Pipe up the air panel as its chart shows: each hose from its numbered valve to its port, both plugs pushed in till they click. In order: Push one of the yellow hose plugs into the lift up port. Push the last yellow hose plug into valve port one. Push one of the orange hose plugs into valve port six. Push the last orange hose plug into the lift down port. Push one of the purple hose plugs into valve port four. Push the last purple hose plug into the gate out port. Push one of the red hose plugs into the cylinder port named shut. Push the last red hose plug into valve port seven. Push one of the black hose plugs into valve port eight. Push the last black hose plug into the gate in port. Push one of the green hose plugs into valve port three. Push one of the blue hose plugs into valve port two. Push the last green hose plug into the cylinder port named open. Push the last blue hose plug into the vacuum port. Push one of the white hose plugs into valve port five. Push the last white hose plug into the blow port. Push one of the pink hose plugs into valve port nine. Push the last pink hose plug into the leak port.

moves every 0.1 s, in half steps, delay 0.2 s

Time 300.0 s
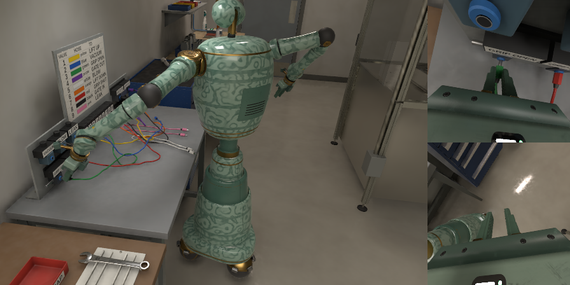C529 R607674730469586540579500562025e643570667 L358697519450587506512500599013e443610535

hold
hold
L483498502
L475498503
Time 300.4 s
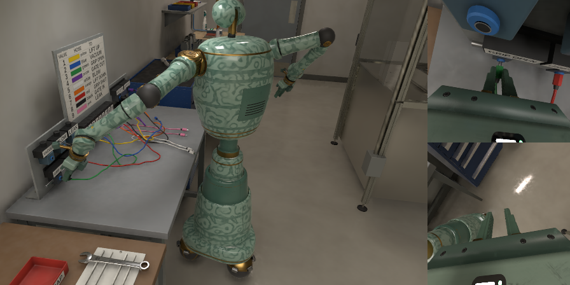C529 R607674730469586540579500562025e643570667 L357697519451587506513500599013e442611536

L471498505e489518511
L468498505e487522510
L468498505
L471498505
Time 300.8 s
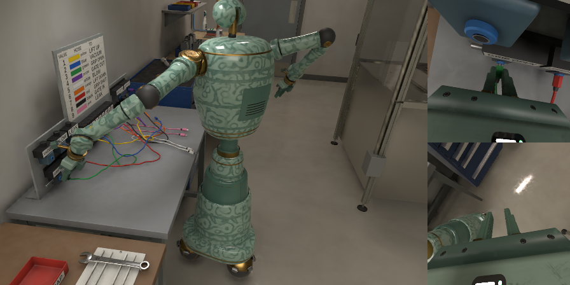C529 R608674730469586539579500562025e643570667 L356697519453588506513500599013e441612537

L478498503
L486498502
L492498501
L496498502
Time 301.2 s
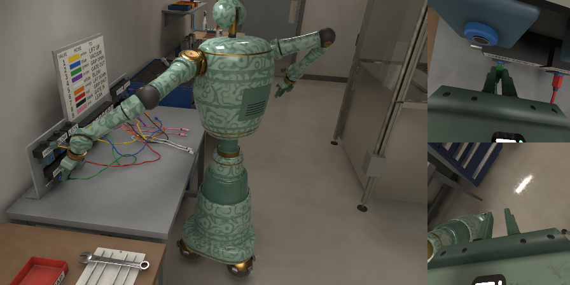C529 R608674730469586540579500562025e643570667 L356697519453588507513500599013e441613537

hold
hold
L489498504
L481498505
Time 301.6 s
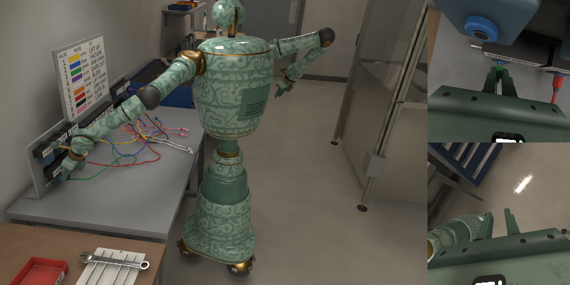C529 R607674730469586540579500561025e643570666 L356697519451587506513500599013e442612536

L472498506
L465498506
L464498505
L466498504
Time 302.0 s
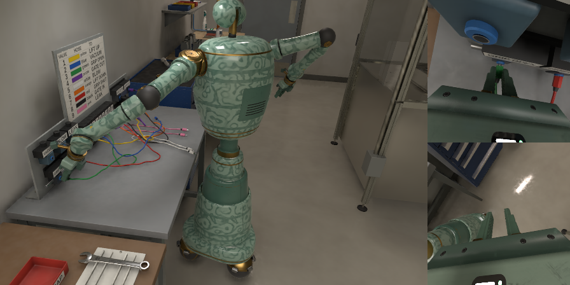C529 R608674730469586539579500562025e643570667 L356697519453588506513500599013e441613537

L476500504e506512499
L488500503e518510493
L493498502e516506492
L496498502
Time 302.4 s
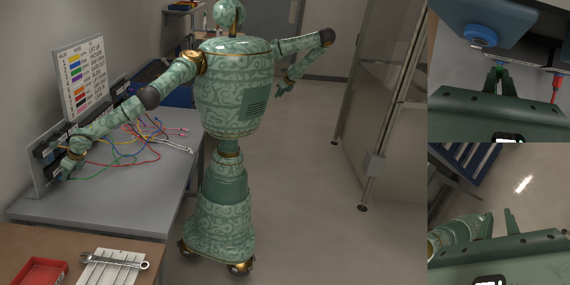C529 R608674730469586539579500562025e643570667 L356697519453588506513500599013e441614537

L496498505
hold
hold
hold
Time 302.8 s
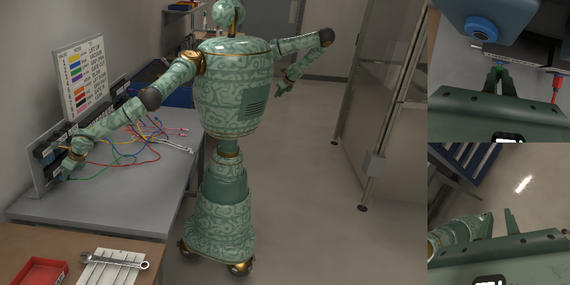C529 R607674730469586540579500561025e643570666 L356697519451587506512500599013e443614536

hold
L507498501
L516498499
L521498499
L523498500
L521500506
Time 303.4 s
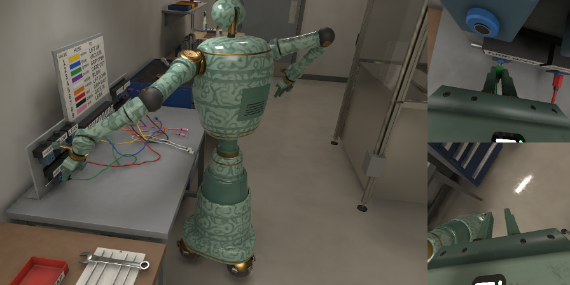C529 R607673730469586540579500561025e643570667 L357697519450586506512500599013e445614535

L518502509500502503500
hold
L504498501
L502498501
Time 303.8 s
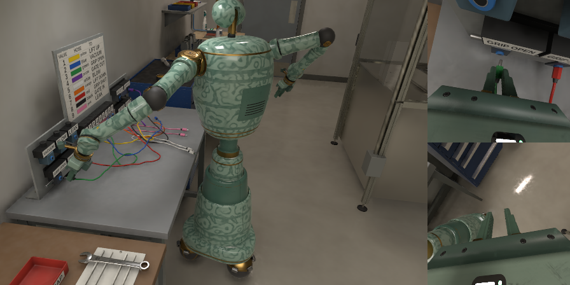C529 R607674730469586540579500561025e643570667 L362697520449586506513500599013e449612533

hold
hold
hold
L522508497
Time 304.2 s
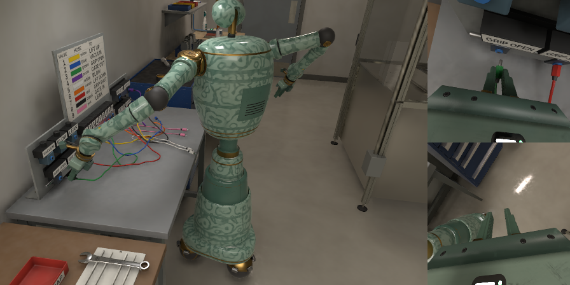C529 R607674730469586540579500562025e643570667 L362697520449586507513500599013e450612533

L548514494
L563506491
L562488492
L542460495
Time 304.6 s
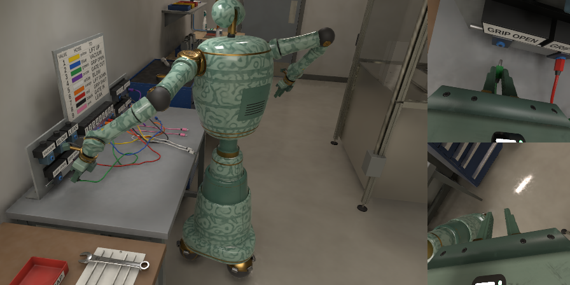C529 R607673730469586540579500562025e643570667 L366698520449586506513500599013e454612532

L521436499
L507424501
L497424500
L475442503502500501500
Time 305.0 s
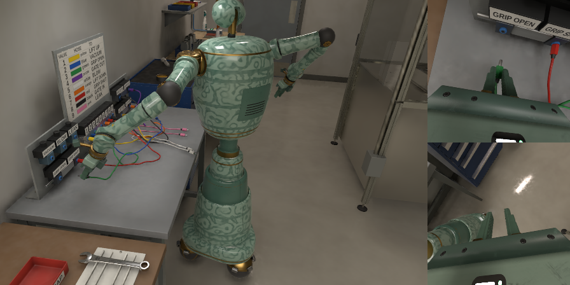C529 R607674730469586540579500561025e643570666 L377691518449586506513501599013e463603528

L452470506
L441508507
L447542507
L464562505
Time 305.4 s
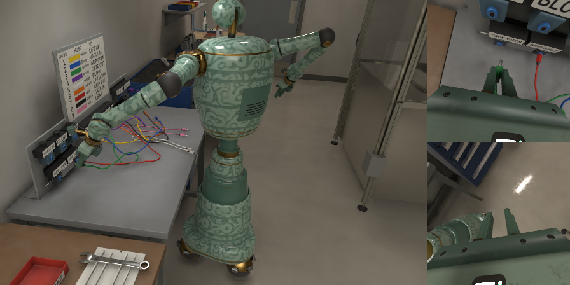C529 R607674730469586540579500562025e643570667 L372679519449586507513500599013e462596528

L478568503
L487558500
L493544499
L497524500
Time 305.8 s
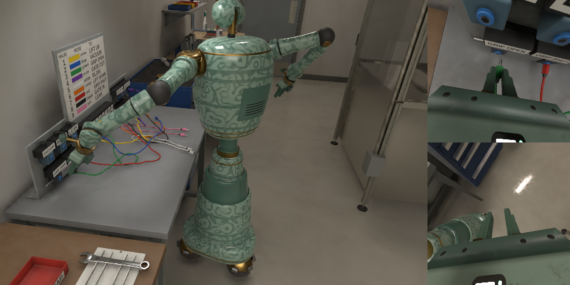C529 R607674730469586539579500562025e643570667 L364689520449585508513499599013e452607531

L499508502
hold
hold
L497500498
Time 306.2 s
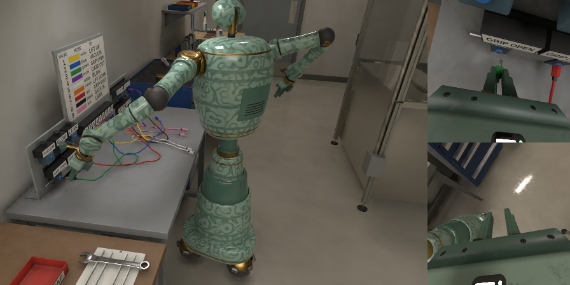C529 R607673730469586540579500562025e643570667 L362697520449585507513500599013e450612533

L492500494
L489498491
L489498491
L490498497
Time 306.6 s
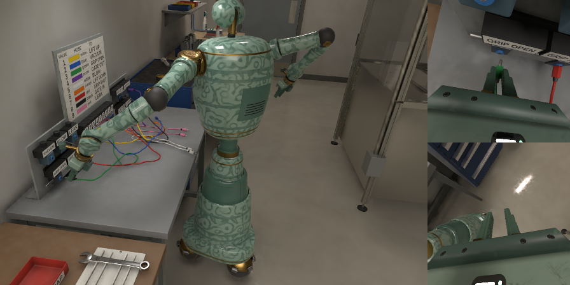C529 R607674730469586540579500562025e643570667 L362697520449585507513500599013e450613533

L490500500
L492500501
L490500500
L489500501
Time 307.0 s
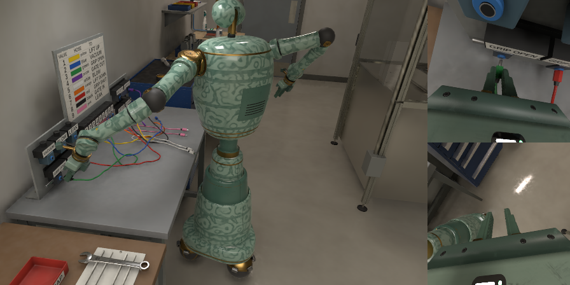C529 R607674730469586540579500562025e643570667 L359697519449585507513500599013e448614534

L489500501
L492498501
hold
L494498501499500502500
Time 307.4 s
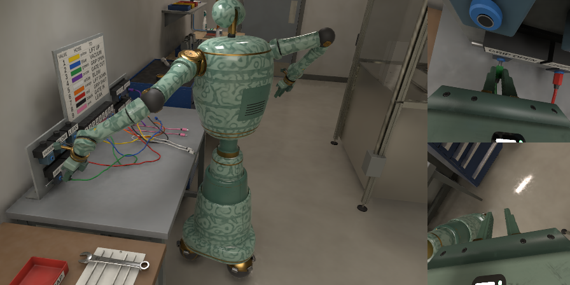C529 R607674730469586540579500562025e643570667 L358697519449586507513500599013e446615535

hold
L492498501
L486498502
L478498503
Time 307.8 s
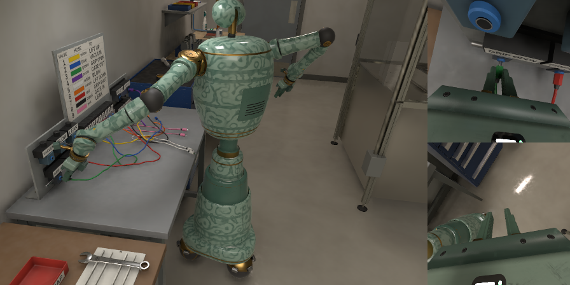C529 R607674730469586540579500562025e643570667 L358697519449586507513500599013e445614535

L472498504
L469498504
hold
hold
